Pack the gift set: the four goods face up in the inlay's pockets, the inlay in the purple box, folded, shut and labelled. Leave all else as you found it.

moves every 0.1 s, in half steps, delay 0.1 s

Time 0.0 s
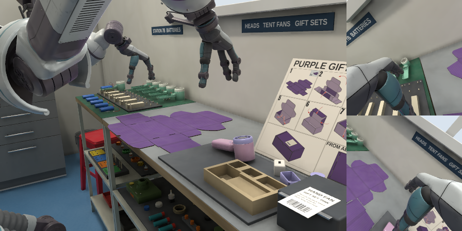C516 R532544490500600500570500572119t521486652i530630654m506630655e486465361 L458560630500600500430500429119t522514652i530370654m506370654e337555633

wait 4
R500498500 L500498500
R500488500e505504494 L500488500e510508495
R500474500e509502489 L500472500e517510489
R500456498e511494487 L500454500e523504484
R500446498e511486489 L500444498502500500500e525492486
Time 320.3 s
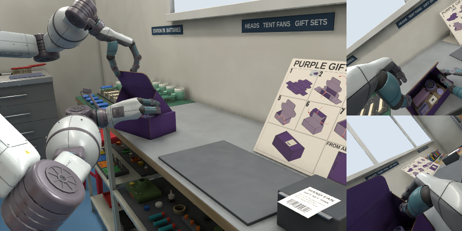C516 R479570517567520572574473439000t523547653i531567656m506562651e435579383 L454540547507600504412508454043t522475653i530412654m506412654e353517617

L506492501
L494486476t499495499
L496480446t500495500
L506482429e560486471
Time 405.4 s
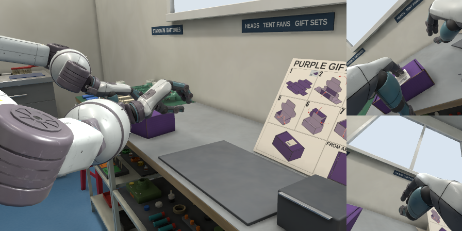C516 R503564503568547556548413514014t521541653i530575655m506575654e444545354 L456580529525594524427534441119t521514652i530370654m506370654e372528603

L500502500
hold
hold
L500502500m500501500
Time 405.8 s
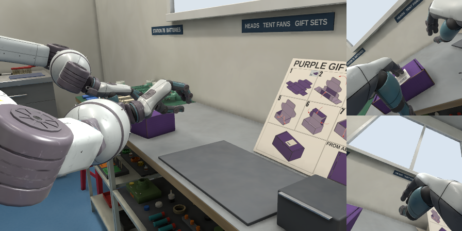C516 R503564503568547556548413514014t521541653i530575655m506575654e444545354 L456580529525594524427534441119t521514652i530370654m506369654e372529603

hold
L502504506500504502500
L503502512500508502500
L503502516500512500500m501502501e478482520
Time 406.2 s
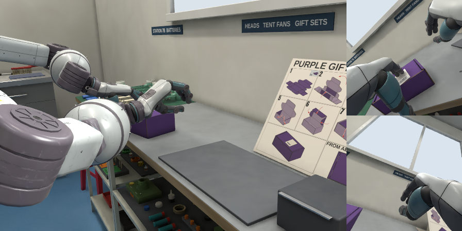C516 R503564503568547556548413514014t521541653i530575655m506575654e444545354 L456580530525594524425535443119t521514652i530370654m506369654e370528604

L505502516498512500500i499500500
L505502516498512500500
L505502514498514502500
L505504514498514502500
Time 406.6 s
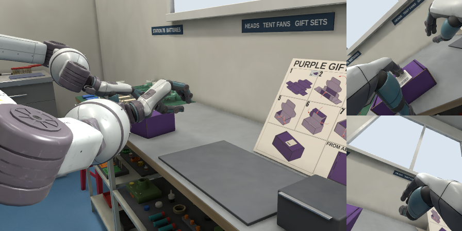C516 R503564503568547556548413514014t521541653i530575655m506575654e444545354 L457580532527594522422535449119t521514652i529370653m506370654e367525607

L507504513498512502500i501500500
L505504510498508500500
hold
Lm499500500
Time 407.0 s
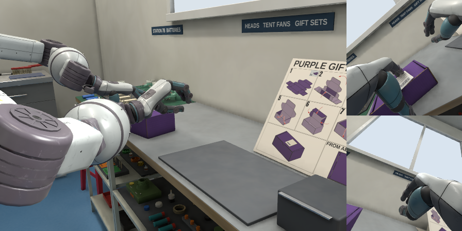C516 R503564503568547556548413514014t521541653i530575655m506575654e444545354 L458580534529593520418535454119t521514652i530372654m507370655e362524611

hold
Li500498499
hold
hold
Li500497499
Li500496498
hold
hold
Li500495498
hold
hold
Li500495498
Lm500500501
hold
hold
hold
Lm500501500
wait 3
Li501496498
hold
hold
Lm500502500
hold
Li500494497
hold
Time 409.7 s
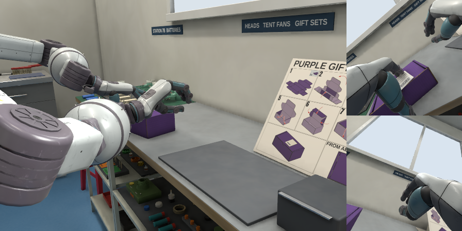C516 R503564503568547556548413514014t521541653i530575655m506575654e444545354 L458580534529594520418535454119t521514652i530370653m506369654e362524611

Li500493497
hold
Rt500496500i500504500m500505500 L498490502499504506500i500493497
Rt500492500i500507500m500508500 L492470505495510510500i500498499e485466515
Rt500490500i500510500m500510500 L487458513493518515500i500501500
L480462524493528517500m500499500
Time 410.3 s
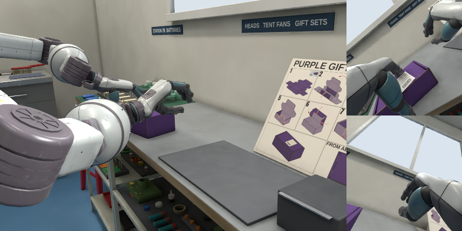C516 R503564503568547556548413514024t521536653i530580655m506580654e444545354 L457577535526595517415531457119t521514652i530370653m506371655e361521612

L477472532494534519500
Ri500501500 L477474534494536519500i500496499
R476502502496496498500e500492496 L477476534496538518500e425448534
R436506501491490493500e495490484 L477476534496538518500e428448530
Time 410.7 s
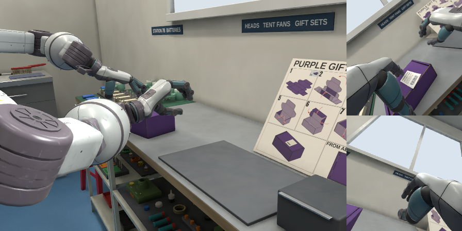C516 R502564503568547556548413515035t521531653i530586655m506586654e444544354 L452571541515598509403517481119t521514652i530373654m506370655e345509622

R402508500487484489500 L477478536496538518500e432452526
R390510501485482487500 L479482536495538516500e438460521
R395510511487482489500 L485484537497540514500
R400518526491484491500 L489492537499540512500
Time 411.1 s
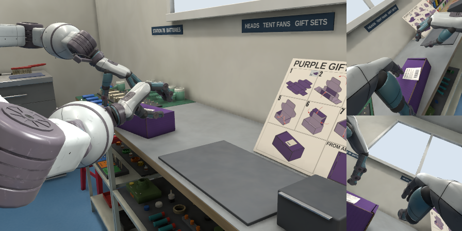C516 R484565504566547559539412527035t521531653i530586655m506586654e442543350 L448567547507600505400507504119t521514652i530371654m506370655e335503625

R409526544494484495500 L493498537503540512500
R419530559496486496500 L495502537503540510500
R426532570498486498500e511550557 L497500536505540510500
R428536574500488500500e512552567 L495500539505540510500
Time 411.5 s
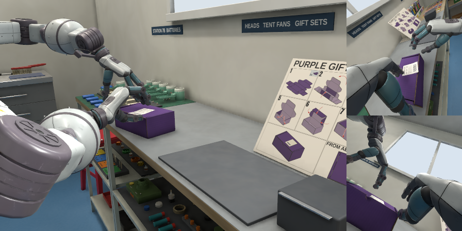C516 R464571515561547564532412534035t521531653i530586655m506586654e442552358 L446567555501600507406498535119t521514652i530371654m506370655e328497627

R440528569500490500500 L493500539505540510500
R457520560 L493502537503540508500
R472512550500496500500 L495502535505540508500e502498500
R482508546 L495504535505540508500e510496497
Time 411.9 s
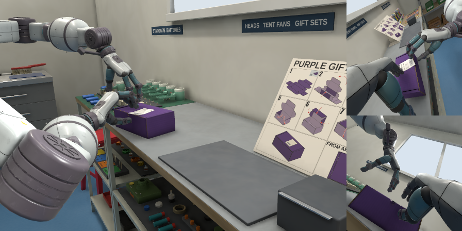C516 R455576528558547567531412536035t521530653i530586655m506586654e444561370 L445567563498599510420492559119t521514652i530371654m506370655e327496627

R487504533 L498506528505534508500
L500516522502526506500
R498502504 L499524516502520504500
L501526514502516504500
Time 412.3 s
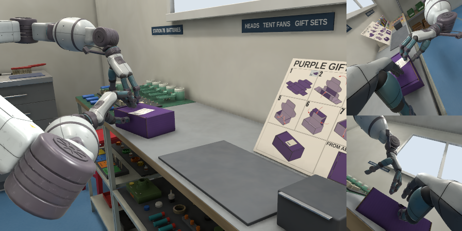C516 R453576532558547567530412536035t521530653i530586655m506586654e444563374 L445569568496599513432488572119t521514652i530371654m506370655e329497627

L501520510502512502500
L500512504
hold
hold
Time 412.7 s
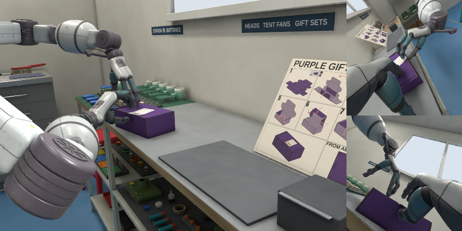C516 R453576533558547567530412536035t521530653i530586655m506586654e444563374 L445571569497599513437488577119t521514652i530371654m506370654e329499627

hold
hold
hold
R500498498
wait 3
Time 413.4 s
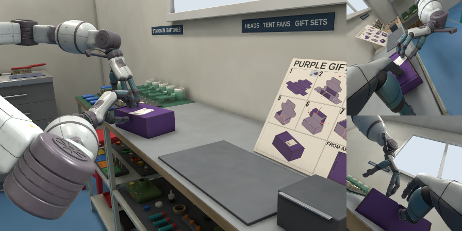C516 R453576532558547567530412536035t521530653i530586655m506586654e444563374 L445571569498599513437488577119t521514652i530371654m506370655e329499627

hold
hold
hold
hold
hold
Lm500499501
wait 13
Lm501499500
hold
hold
hold
Lm500499500
hold
hold
hold
hold
hold
R502500502
R500498506
R501492512
R501488512
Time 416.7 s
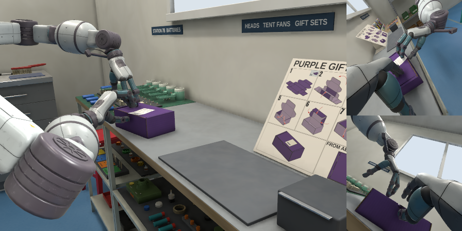C516 R453575533558547567530412536035t521530653i530586655m506586654e444563375 L445571569498599513437488577119t521514652i530371654m506370654e329499627

R503486508
R502488502
R504486502
R506486503
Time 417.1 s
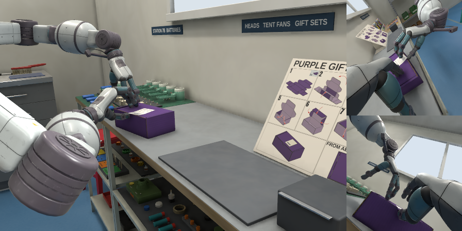C516 R453573534557547567530412536035t521530653i530586655m506586654e445562376 L445572569498599513437488577119t521514652i530371654m506370654e329499627

R506484505
R510486505
R514486505t500504500
R518490504t500506500 Lm500499501
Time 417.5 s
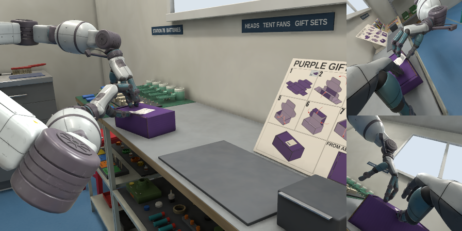C516 R455570535557547567531412536039t521526654i530586655m506586654e446561376 L445572569498599513437488577119t521514652i530371654m505369654e329499627

R518492504t500507499
R512496503t501509499 L498508500m501501501
R506498501502500500500t501510498
Rt500502500
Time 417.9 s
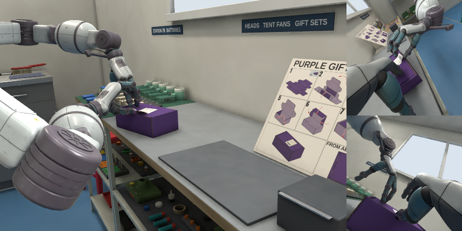C516 R457569535557547567531412536033t522533653i530586655m506586654e447560376 L445571569498599513437488577119t521514652i530371654m504367654e329499627

Rt500498500 Lm502503500
hold
Lm503503501
Rt500499500 Lm502504501
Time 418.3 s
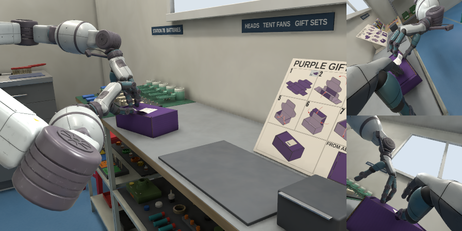C516 R457569535557547567531412535034t522531653i530586655m506586654e447560376 L445572569498599513437488577119t521514652i530371654m505368654e329499627

Lm502504501
Lm502504501
hold
Lm502504501
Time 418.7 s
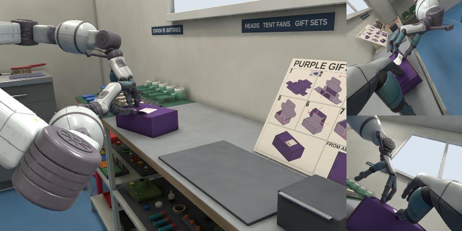C516 R457569535557547567531412535035t521531653i530586655m506586654e447560376 L445572569498599513437488577119t521514652i530371654m506369654e329499627

hold
Lm502505501
hold
hold
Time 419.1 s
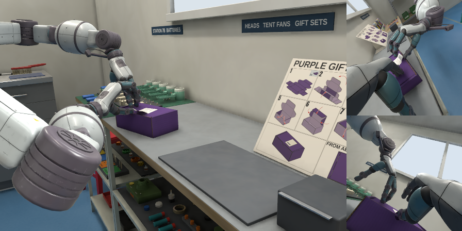C516 R457569535557547567531412535035t521531653i530586655m506586654e447560376 L445572569498599513437488577119t521514652i530371654m507369654e329499627

hold
Lm500504502
hold
hold
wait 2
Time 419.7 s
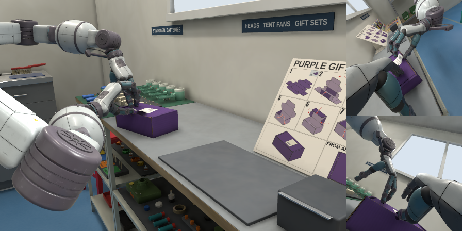C516 R457569535557547567531412535035t521531653i530586655m506586654e447560376 L445571569498599513437488577119t521514652i530371654m506370655e329499627

hold
hold
Lm500504500
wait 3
Lm500503501
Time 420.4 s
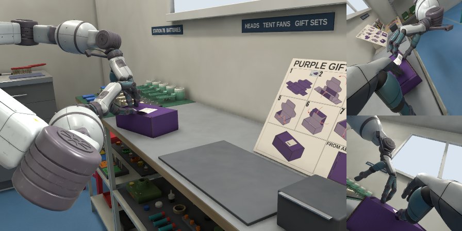C516 R457569535557547567531412535035t521531653i530586655m506586654e447560376 L445572569498599513437488577119t521514652i530371654m506370654e329499627

hold
hold
hold
hold
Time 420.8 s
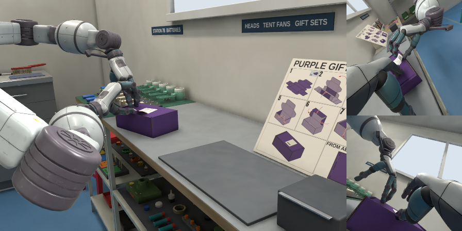C516 R457569535557547567531412535035t521531653i530586655m506586654e447560376 L445572569498599513437488577119t521514652i530371654m506370654e329499627

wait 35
Lm499504502
hold
hold
Lm500503501
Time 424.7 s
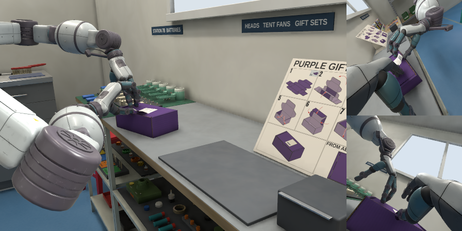C516 R457569535557547567531412535035t521531653i530586655m506586654e447560376 L445571569498599513438488577119t521514652i530371654m505370655e329499627

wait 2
Lm500503500
hold
Ri500499500
R504500502496500502500t500503500i500496500m500496500
R508502501491498507500t500507500i500492500m500493500
R510502501487496511500t500510500i500490500m500490500
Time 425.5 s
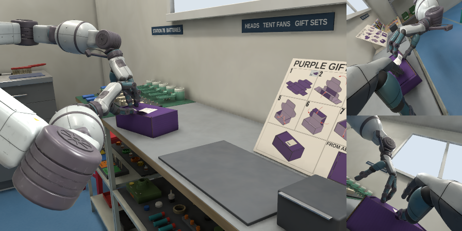C516 R458569535556550566532413538029t522533653i530582655m506582654e448559376 L445572569498599513438488577119t521514652i530371654m506370654e329499627

R510502501485496511500t500505500i500494500m500495500
R512502501485496513500t500503500i500495500m500495500
R514502499483496513500t500503500i500498500
R516504499483494513500t500503499i500496499m500499500
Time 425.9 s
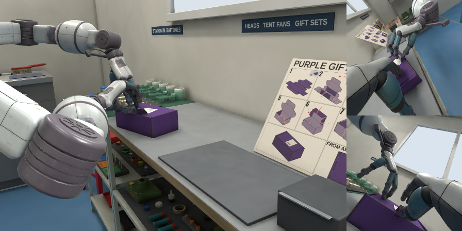C516 R460570535550559563538420546016t522539653i530575655m506576654e450554376 L445572569498599513438488577119t521514652i530371654m506370654e329499627

R516502499483494513500t500499500i500499500 Lm500503501
R516502501483496513500t500501500m500499500
R512500501485498511500t500505499i500497499m500498499
R503500508491496509500t501512497i500493498m500496499e531442515
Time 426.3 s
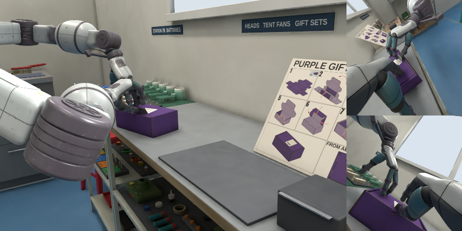C516 R462571535543570557543429556014t522540653i530574655m506575654e454546375 L445571569498599513437488577119t521514652i530371654m506370654e329499627

R493500513495496506500t500500501i500501500m499500500e545414528
R495500512496496504500m500501501e549390536
R504500504494500504500t499494502m500502501e545382534
R515502491492502503500e537376531
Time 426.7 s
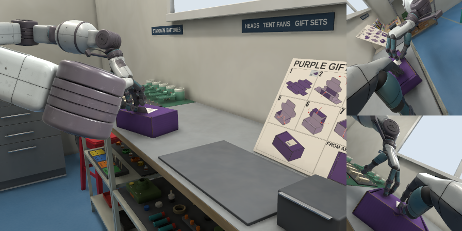C516 R461571536539574555544433559010t522543653i530573654m506574654e461532380 L445571569498599513438488577119t521514652i530371654m506370655e329499627

R504502498494500504500e534370547 Lm500502500
R487502513497496506500e532364570
R484506519495496508500e526358590
R497504508e514348591 Lm501502501
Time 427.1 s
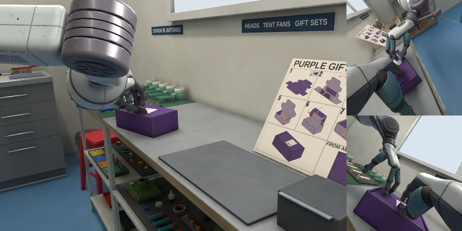C516 R461572537535577554545436562011t521542653i530574654m506574654e470500393 L445572569497599513437488577119t521514652i530371654m506370654e329499627

R519500490492502503500e499338584 Le502498500
R530496479492504499500e490360567
R523496484e489416541
Re495466516
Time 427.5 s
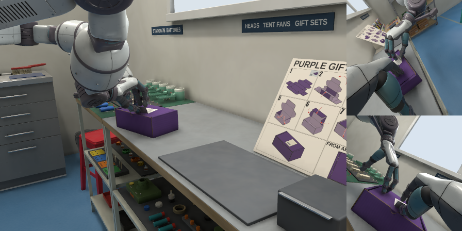C516 R464571534536578551546438563012t521542653i530574654m506574654e470478404 L445572569498599513437488577119t521514652i530371654m506369654e329499627

R500500500498502500500
R500502502
Lm500503501
hold
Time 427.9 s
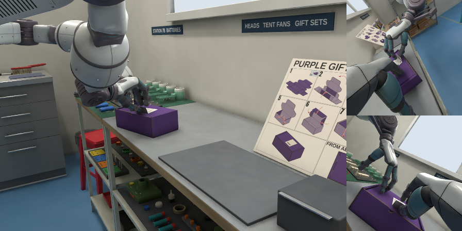C516 R465571534536579550546438563012t521542653i530574654m506574654e469474406 L445572569498599513437488577119t521514652i530371654m506370654e329499627

hold
hold
R498502500
hold
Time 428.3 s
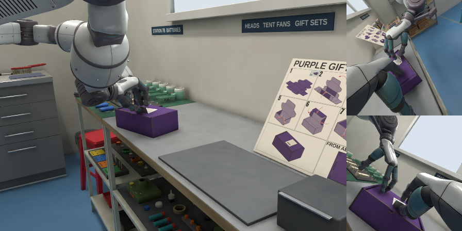C516 R465571534536579550546438563012t521542653i530574654m506574654e469474406 L445572569498599513437488577119t521514652i530371654m506370654e329499627

hold
hold
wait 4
R500502498t500503500i500498500m500497500e501510490
R498504496t500505500i500495500m500495500e503516484
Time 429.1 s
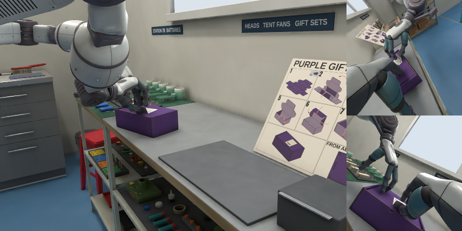C516 R465571534536579550546438563012t521542653i530574654m506574654e469475406 L445572569498599513437488577119t521514652i530371654m506370654e329499627

R498506496t500505500m500495500e504526478
R498502498t500505500i500495500m500495500e502524482
Rt500505500i500495500m500495500e501520488 Lm500503501
Rt500505500i500495500m500495500
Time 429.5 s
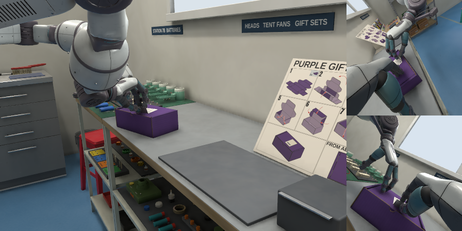C516 R464572534536579550547438563002t521547653i530569655m506569655e469478403 L445571569498599513437488577119t521514652i530371654m506370654e329499627

Rt500505498i500497499m500498499 Lm500503502
Rt501511496i500494497m500497498
Rt502517493i500491495m500496496
R500500500t502516494m500496497 Lm500503501
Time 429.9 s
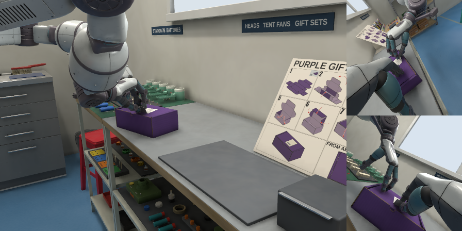C516 R464572533536579550547438563000t521549653i530567654m506566654e469479402 L445571569498599513437488577119t521514652i530371654m506370655e329500627

R500494500504500498500t501513496i499491497e502516482
R500488500506500496500t501509497i499492497m501497499e502524476
R500486498506500496500t501510496i499491497e502528474 Lm500502500
R500492498504500498500t501509497i500492497e500522478
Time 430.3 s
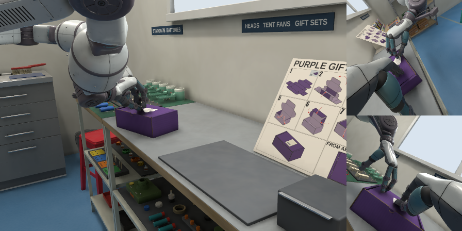C516 R464570533538577552545436562000t522551653i529566654m506566653e470483399 L445571569498599513437488577119t521514652i530371654m506371655e329499627

R500494500
Rt501511496i500492497
Rt501513496i500491497m500497499
Rt501515495i499489496m500496499
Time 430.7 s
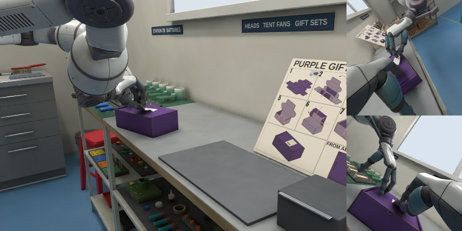C516 R464569533538576553545435561000t522550653i530566654m506566654e470485398 L445572569498599513437488577119t521514652i530371654m506370655e329499627

hold
hold
hold
Lm500501500
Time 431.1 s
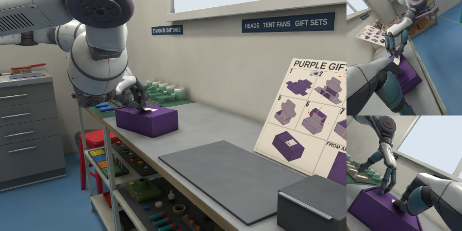C516 R464569533538576553545435561000t522551653i529566654m506565654e470485398 L445572569498599513437488577119t521514652i530371654m506370655e329499627

hold
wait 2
R500494502504500498500e499512492 Lm500501501e504498500
R502488504506500496500e501522484
R504486506508500495500e500528482
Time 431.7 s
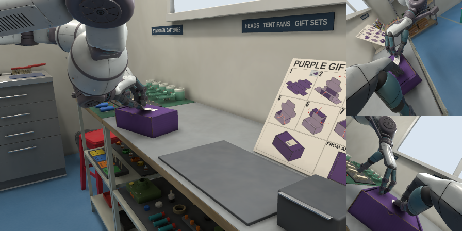C516 R464569534539575554545434560000t521551653i529566654m506565654e470487396 L445572569498599513437488577119t521514652i530371654m506370654e329499627

R504484506508500495500e500528480
R502484506507500493500 Lm500502501
R502484506507500493500t501512496i500492497m500497499
R504486506508500495500t501510497i500493498m500498499e499516492
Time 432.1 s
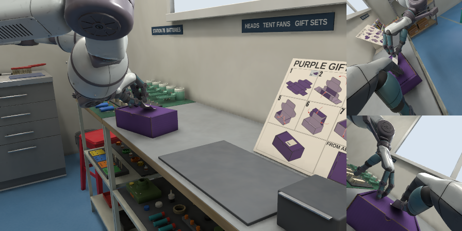C516 R465565535542571557542429557000t522551653i529565654m506566654e470491394 L445572569498599513437488577119t521514652i530371654m506370654e329499627

R506488505508500495500e499528484
R504486506507500493500e499532484 Lm500502501
R502488506509498493500e499530486
R504486506509498493500i500494497e499520488
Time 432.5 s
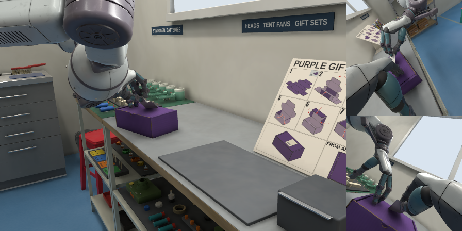C516 R466563536544567560540426554000t521550653i529565655m506566655e469495392 L445572569498599513437488577119t521514652i530371654m506370654e329499627

R504488504508500495500t501511496i500493497m500497498e499514492
Rt500510496i500494497
R500498502
R500502502502500500500
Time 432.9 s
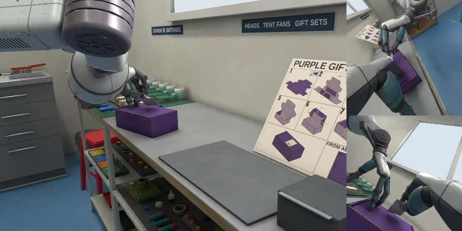C516 R466560537546562563537422550000t521551653i530565654m506566654e469498391 L445571569498599513437488577119t521514652i530371654m506370655e329499627

Lm499502501
hold
hold
R502500500
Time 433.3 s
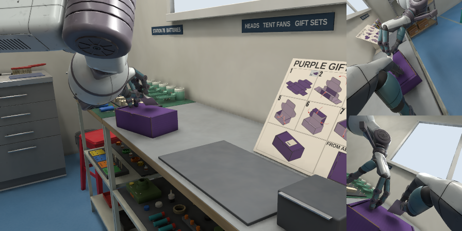C516 R466560537546562564537421549000t521550653i530565654m506566654e469498391 L445571569498599513438488577119t521514652i530371654m506370655e329499627

hold
R504500500
hold
hold
hold
hold
hold
Lm500501500
hold
hold
hold
hold
Lm500502501
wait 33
Lm500503501
hold
hold
hold
hold
hold
